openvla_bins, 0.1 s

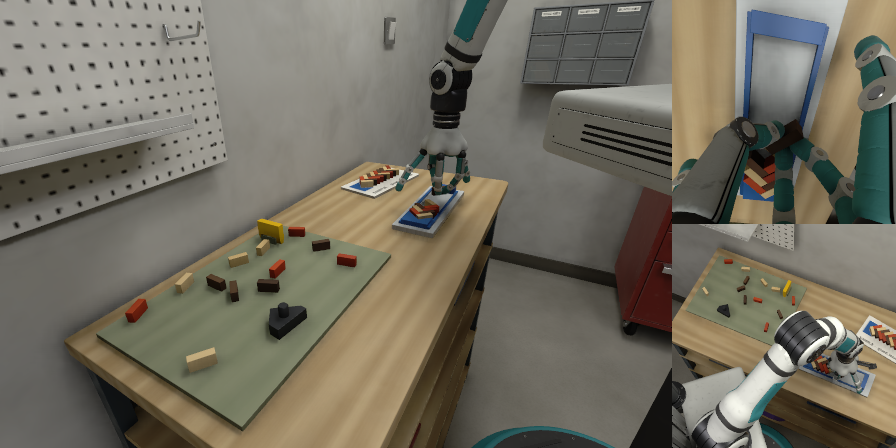R 256 -91 894, 3 89 45, 25 43 -87, 10, tips 0 -13 147, 93 -30 143, 8 11 146, -8 10 147, -94 -31 143. Base. Camera 1207, -3 -89 -45

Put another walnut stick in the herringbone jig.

128 134 131 128 125 126 0 128 128 128 128 128 128 128 128 128 128 128 128 128 128 128 128 128 128
